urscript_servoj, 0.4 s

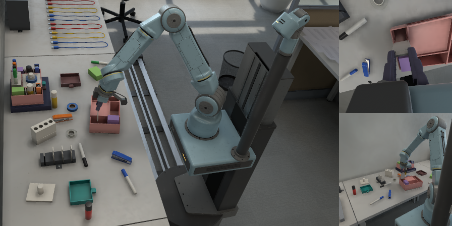R joints 41 32 38 118 -54 32 33, 536 -103 152, 26 -5 -97, -19 -98 0, 21. Torso joints 476. Base. Camera 774 1123 1313, -32 -67 -67, -94 28 16
servoj([0.7170, 0.5614, 0.6602, 2.0572, -0.9442, 0.5511, 0.5699])
rq_move(181)
set_torso([0.476])
set_base([0.000, 0.000, 0.0000])

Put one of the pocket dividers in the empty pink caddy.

servoj([0.6505, 0.6159, 0.5743, 2.0794, -1.0443, 0.4618, 0.7118])
rq_move(251)
